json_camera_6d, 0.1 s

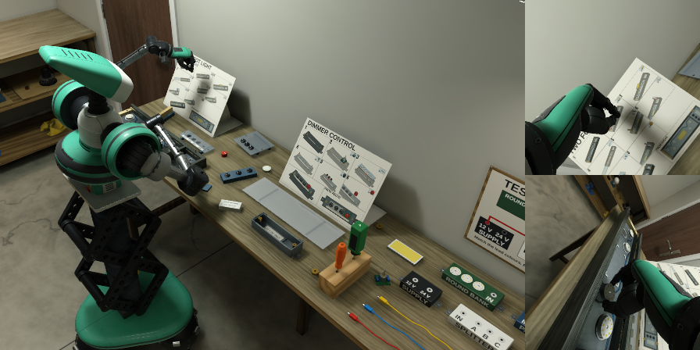R -473 -140 2269, 25 61 76, -64 -48 60, 20, tips 14 23 124, 15 69 125, 7 45 63, -10 43 56, -22 42 51. L -332 -488 2322, 23 57 79, -90 44 -6, 0, tips 10 -46 122, 21 -49 125, 6 -44 69, -10 -41 61, -22 -40 55. Base. Camera 2232, 2 -78 -62
{"right": {"position": [-0.473, -0.140, 2.269], "rotation": [-0.727, 0.632, -0.268, -0.640, -0.485, 0.596], "gripper": 0.020, "thumb": [0.014, 0.023, 0.124], "index": [0.015, 0.069, 0.125], "middle": [0.007, 0.045, 0.063], "ring": [-0.010, 0.043, 0.056], "little": [-0.022, 0.042, 0.051]}, "left": {"position": [-0.332, -0.488, 2.322], "rotation": [0.380, 0.692, -0.614, -0.896, 0.440, -0.059], "gripper": 0.000, "thumb": [0.010, -0.046, 0.122], "index": [0.021, -0.049, 0.125], "middle": [0.006, -0.044, 0.069], "ring": [-0.010, -0.041, 0.061], "little": [-0.022, -0.040, 0.055]}, "base": [0.000, 0.000, 0.000]}

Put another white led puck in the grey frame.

{"right": {"position": [-0.473, -0.133, 2.275], "rotation": [-0.729, 0.631, -0.266, -0.639, -0.488, 0.595], "gripper": 0.004, "thumb": [0.015, 0.035, 0.122], "index": [0.016, 0.057, 0.123], "middle": [0.007, 0.044, 0.063], "ring": [-0.010, 0.043, 0.056], "little": [-0.022, 0.042, 0.050]}, "left": {"position": [-0.332, -0.488, 2.322], "rotation": [0.380, 0.691, -0.615, -0.896, 0.440, -0.058], "gripper": 0.000, "thumb": [0.012, -0.047, 0.122], "index": [0.021, -0.047, 0.124], "middle": [0.006, -0.044, 0.068], "ring": [-0.010, -0.041, 0.061], "little": [-0.021, -0.040, 0.055]}, "base": [0.000, 0.000, 0.000]}
